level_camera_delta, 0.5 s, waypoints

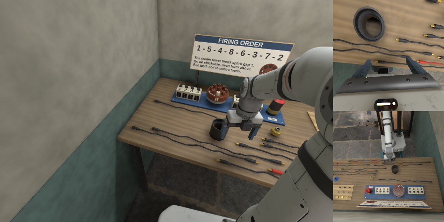R 289 487 370, 4 100 -7, 99 -5 -9, 101. Base. Camera 599, 0 68 73, 100 0 0

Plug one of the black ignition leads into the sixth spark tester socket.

R533517488480466488438 B500500500
